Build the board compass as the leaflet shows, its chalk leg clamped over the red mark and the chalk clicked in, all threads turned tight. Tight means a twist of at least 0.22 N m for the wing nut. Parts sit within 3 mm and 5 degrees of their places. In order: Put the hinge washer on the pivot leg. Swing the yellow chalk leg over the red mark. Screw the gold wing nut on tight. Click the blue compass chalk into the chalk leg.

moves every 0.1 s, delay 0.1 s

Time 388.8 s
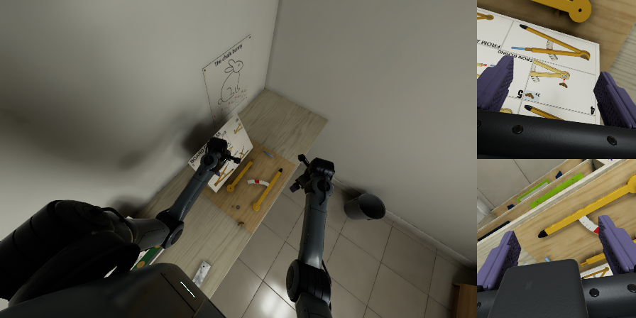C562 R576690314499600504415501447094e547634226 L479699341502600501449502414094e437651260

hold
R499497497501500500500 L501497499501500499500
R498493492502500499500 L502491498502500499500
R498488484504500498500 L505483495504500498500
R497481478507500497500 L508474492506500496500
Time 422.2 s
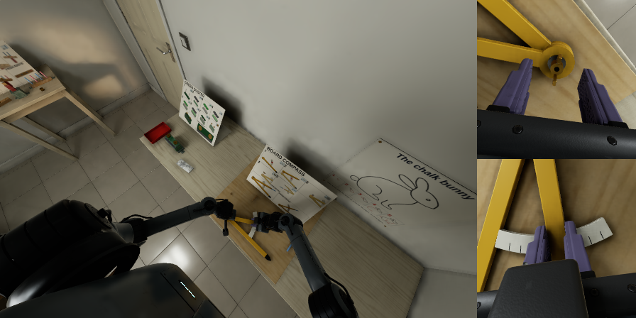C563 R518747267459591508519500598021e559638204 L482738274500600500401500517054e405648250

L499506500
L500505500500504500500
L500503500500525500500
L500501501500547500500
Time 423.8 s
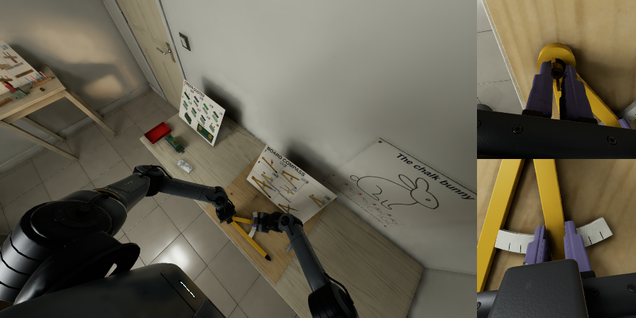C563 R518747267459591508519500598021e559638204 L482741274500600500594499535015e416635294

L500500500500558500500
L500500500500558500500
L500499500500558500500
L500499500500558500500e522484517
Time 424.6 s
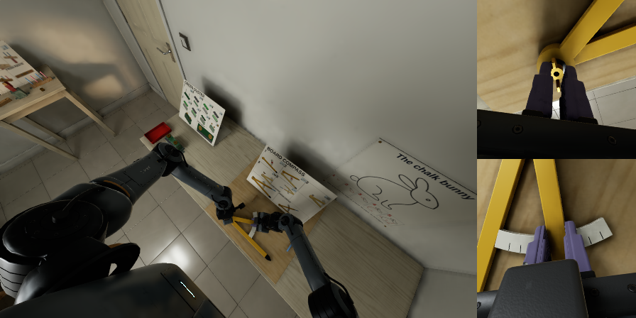C563 R518747267459591508519500598021e559638204 L482741274500600500514500401014e433623308

L500494499500509500500
L500490499500464500500
L498493501500445500500
L499498501500442500500
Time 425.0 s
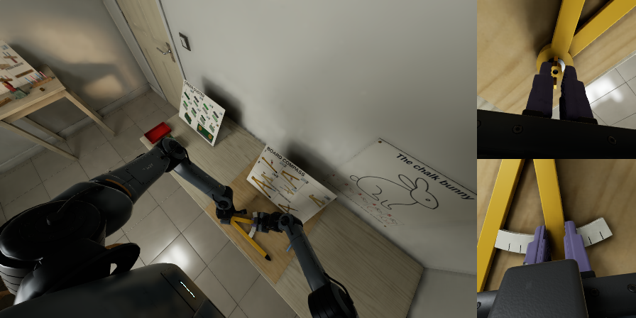C563 R518747267459591508519500598021e559638204 L482739274500600500499500400014e434621310

L500500501500441500500
L500500500500441500500
L499500500500442500500
L499501500500442500500
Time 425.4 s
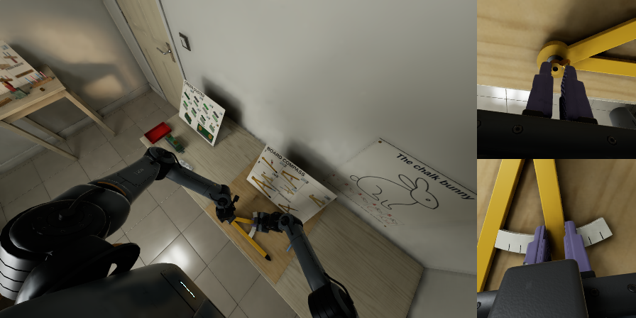C563 R518747267459591508519500598021e559638204 L482738274500600500578500437014e424627304

L500501500500442500500e486512485
L500500500500441500500
L500500500500441500500
L499500500500442500500
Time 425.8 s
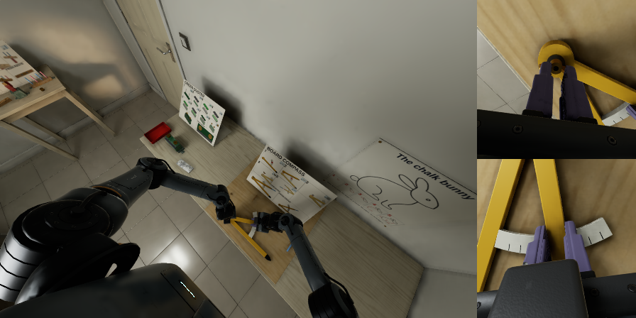C563 R518747267459591508519500598021e559638204 L482738274500600500598500521014e417633297

L500500500500442500500
L500501500500442500500
L500504500500442500500
L500506500500450500500
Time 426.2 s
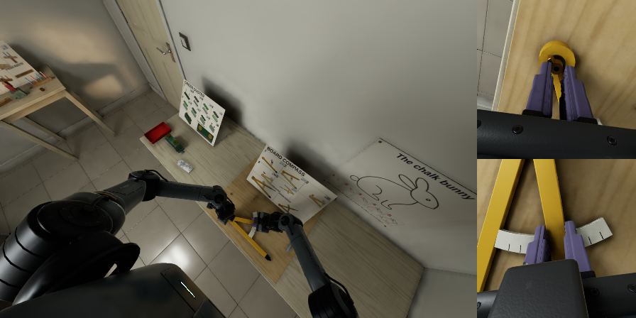C563 R518747267459591508519500598021e559638204 L482738274500600500544500590014e411638287

L499506500500491500500
L500505500500535500500
R500504499500500500500 L501503501501555500500e515487529
L500501500500559500500
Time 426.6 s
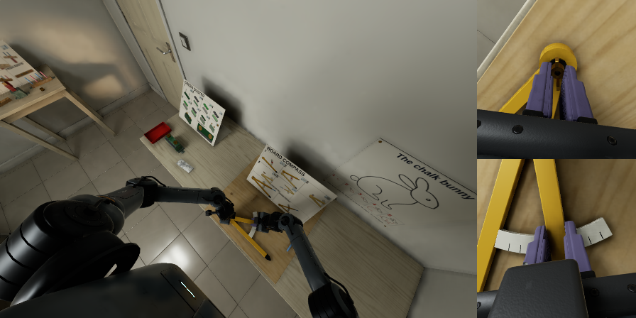C563 R518747267459591508519500598021e559638204 L482741274500600500540500592014e412638288

L499500500500559500500
L499500500500559500500
L500500500500559500500
L500500500500559500500
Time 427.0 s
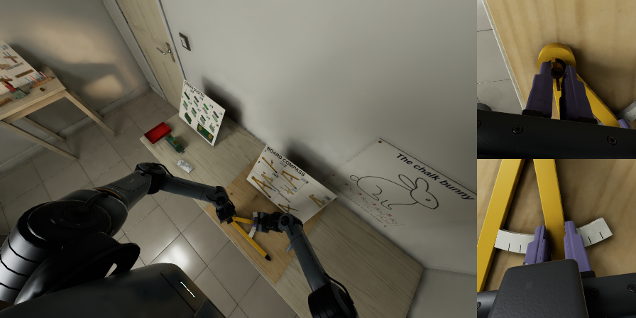C563 R518747267459591508519500598021e559638204 L482741274500600500597500525015e419632298

L500500500500558500500
L500500500500558500500
L500500500500558500500
L500499500500558500500e523485515
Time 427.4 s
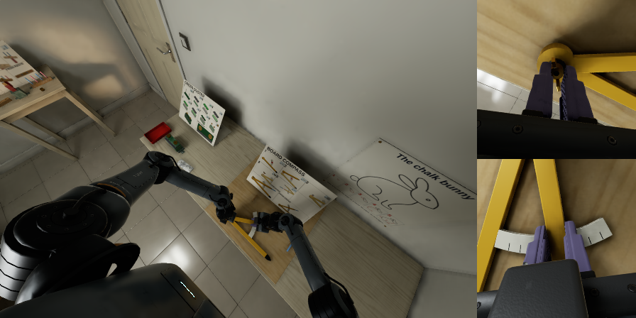C563 R518747267459591508519500598021e559638204 L482742274500600500586500449015e425628303

L500499500500558500500
L501500500500559500500
L501500499500559500500
L500500499500554500500
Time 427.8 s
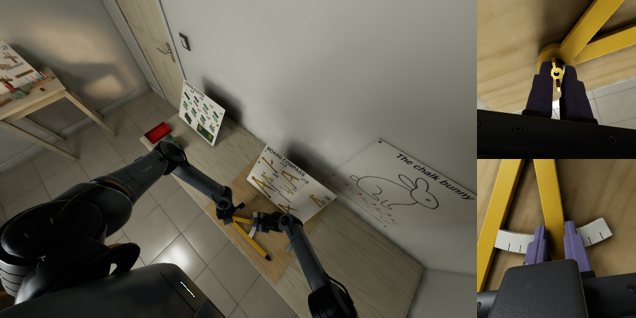C563 R518747267459591508519500598021e559638204 L482742274500600500514500401014e435622309

L500500499500533500500
L499500499500512500500
hold
hold
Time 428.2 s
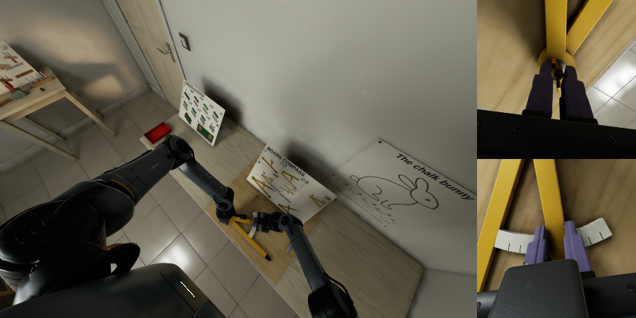C563 R518747267459591508519500598021e559638204 L482742274500600500462500407014e442618311

L500494499499474500500
L500490499499450500500
L498493501500442500500
L500498500500441500500
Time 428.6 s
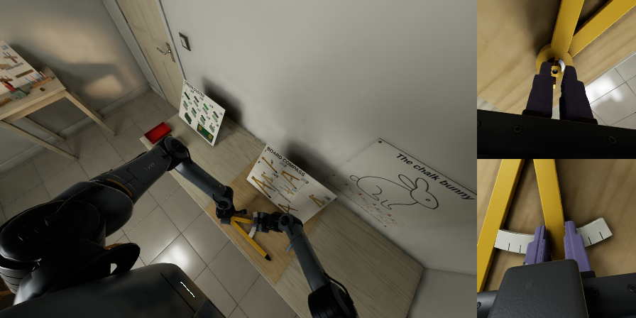C563 R518747267459591508519500598021e559638204 L482739274500600500499500400014e436620310

L500500500500442501500e482513489
L500500501500442500500
L500500501500442500500
L499501500500442500500
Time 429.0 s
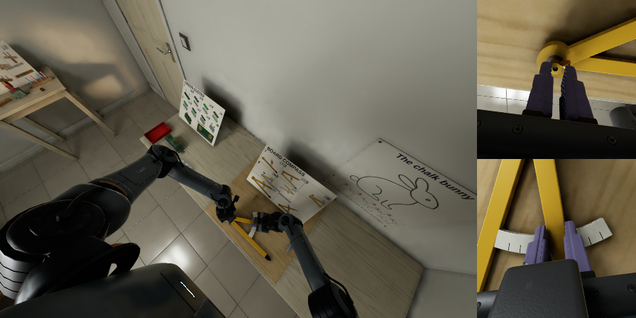C563 R518747267459591508519500598021e559638204 L482738274500600500578500437014e426626306

L500500499500441500500
L499500499500441500500
L499500500500442500500
L500501500500442500500e488512482
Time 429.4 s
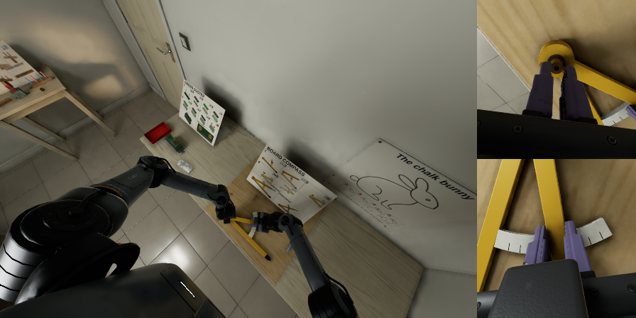C563 R518747267459591508519500598021e559638204 L482739274500600500595500532014e416633296

L500500500500442501500
L501500500500442500500
L500504500500441500500
L499507499500450500500
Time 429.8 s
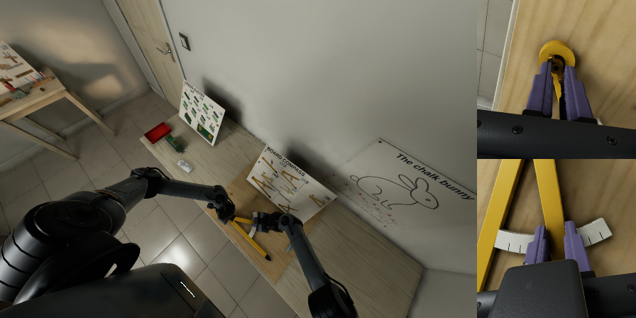C563 R518747267459591508519500598021e559638204 L482738274500600500545500590014e412637289

L500507499501492500500
L500505500501536500500
L501502502500555500500
L499501501500558500500
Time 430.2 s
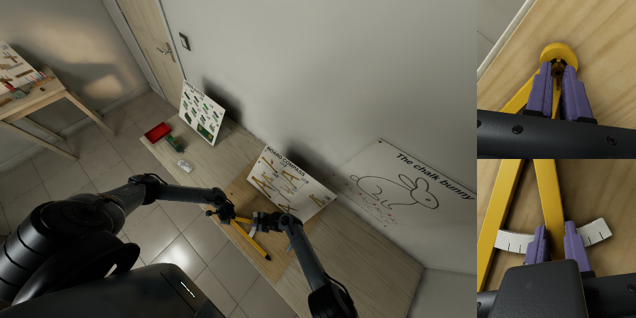C563 R518747267459591508519500598021e559638204 L482741274500600501541500591014e414637289

L499501500500559500500
L499500500500559500500e518486523
L500500500500558500500
L500500500500558500500
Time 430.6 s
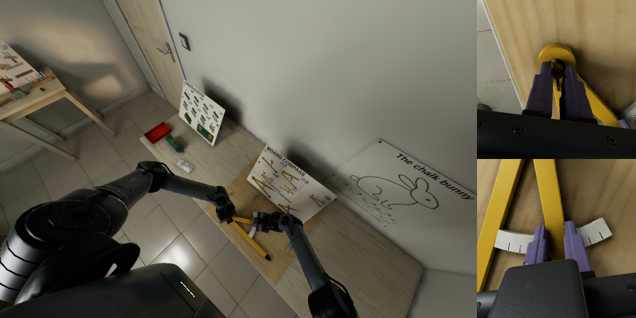C563 R518747267459591508519500598021e559638204 L482742274500600500593500536015e419633297

L500500500500558500500
L500500500500558500500
L500499500500559500500
L500499500500559500500e524485514
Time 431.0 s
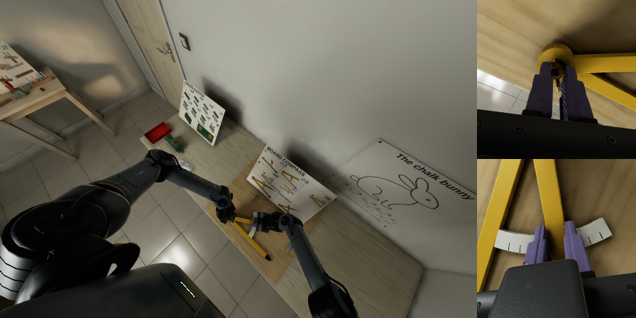C563 R518747267459591508519500598021e559638204 L482742274500600500580500440015e429626306

L500500499500558500500
L500500499500558500500
L500500499500558500500
L500499499500550500500
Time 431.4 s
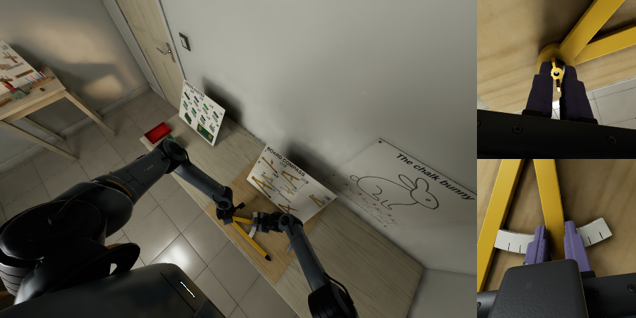C563 R518747267459591508519500598021e559638204 L482742274500600500503500400015e440619311

L500494499500509500500
L500490499500465500500
L499493500500445500500
L500498500500441500500e477512492
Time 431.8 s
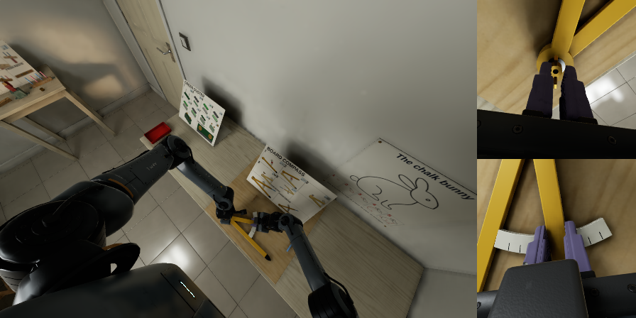C563 R518747267459591508519500598021e559638204 L482739274500600500499500400014e438619311

L499500500500441500500
L500500501500442500500
L499501500500441500500
L500501500500441500500
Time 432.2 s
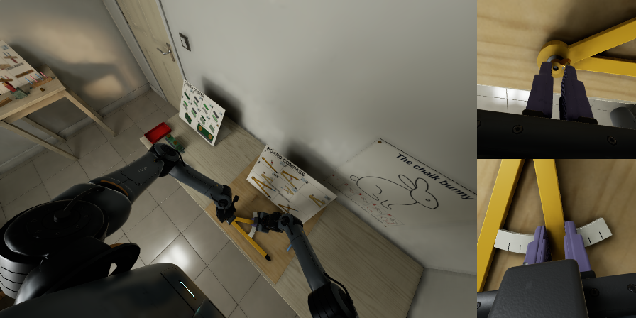C563 R518747267459591508519500598021e559638204 L482739274500600500577500437014e428625307

L499500500500442500500
L500500500500442500500
L500500499500442500500e485512484
L500500500500442500500
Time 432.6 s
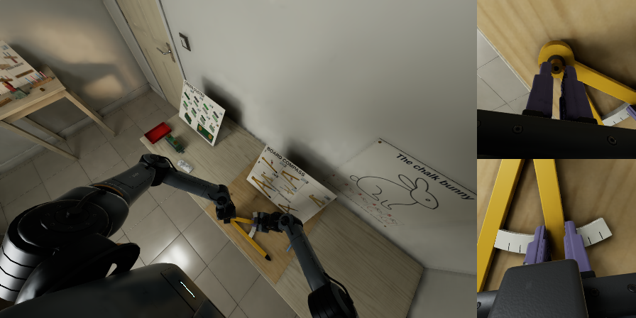C563 R518747267459591508519500598021e559638204 L482739274500600500598500521014e420631299

L500500500500442500500
L499501499500441500500
L500504499500441500500
L500507500500450500500
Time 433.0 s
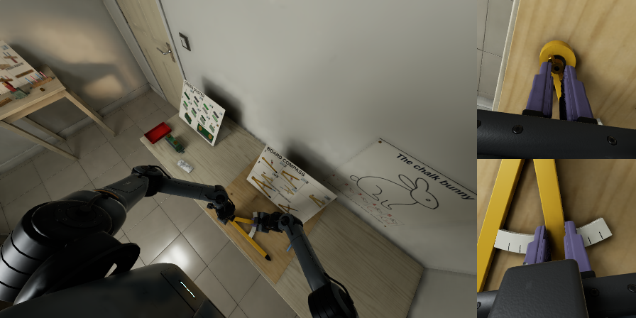C563 R518747267459591508519500598021e559638204 L482739274500600500544500590014e413636291

L500507500500492500500e502502499
L500505500501536500500
L501502502501555500500
L499501499500559500500
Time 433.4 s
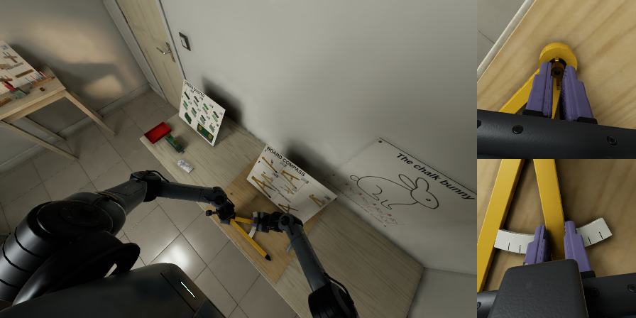C563 R518747267459591508519500598021e559638204 L482741274500600500530500595014e413638289

L499501499500559500500
L499500500500558500500
L499500500500559501500
L500500500500559500500e521485519
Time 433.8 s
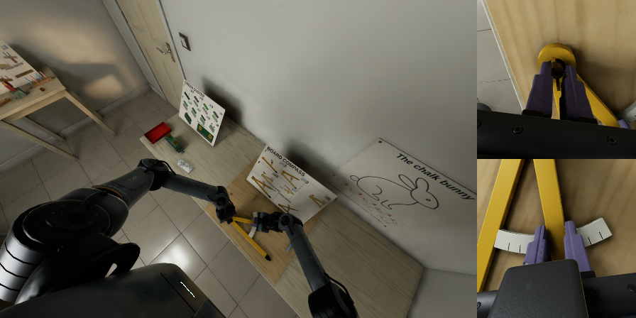C563 R518747267459591508519500598021e559638204 L482741274500600500597500525015e422631300

L500500500500558500500
L500500500500558500500
L500500500500559500500
L500500500500555500500
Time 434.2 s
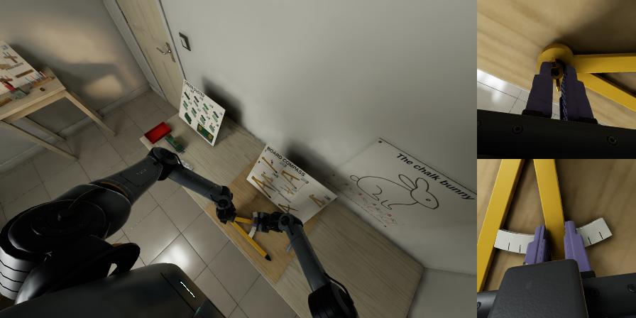C563 R518747267459591508519500598021e559638204 L482742274500600500586500450015e429626306

L500499500500534500500
hold
hold
L500500499
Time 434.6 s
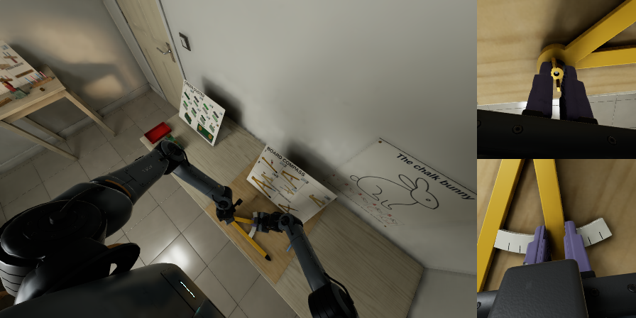C563 R518747267459591508519500598021e559638204 L482742274500600500549500413014e434622309

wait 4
L500500498
hold
hold
L500500499500525500500
L500501499500550500500
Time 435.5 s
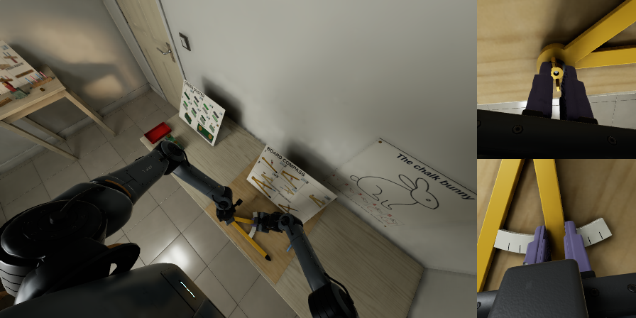C563 R518747267459591508519500598021e559638204 L482742274500600500536500407015e436622309

L501500499499558500500e530483509
L501499499499551500500e521488506
L500494499500510500500e494500501
L498491498500467500500e475508498
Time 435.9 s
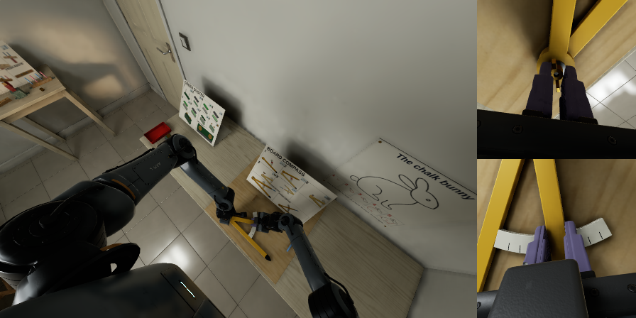C563 R518747267458591508519500598021e559638204 L482741274500600500474500404014e444617312

L499493500500447500500
L500498501500442500500
L499500501500441500500
L499500500500442500500
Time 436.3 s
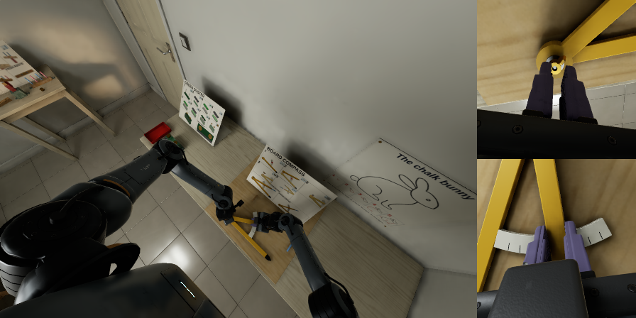C563 R518747267458591508519500598021e559638204 L482739274500600500550500414014e433622309

L500500500500442500500
L500501500500441500500
L499501500500441500500
L500500499500442500500
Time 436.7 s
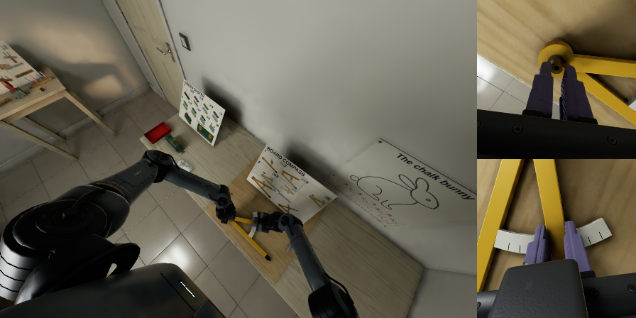C563 R518747267458591508519500598021e559638204 L482739274500600500599500486014e423628303

L500500500500442500500e486512484
L500500500500442500500
L500500500500442500500
L499501499500442500500
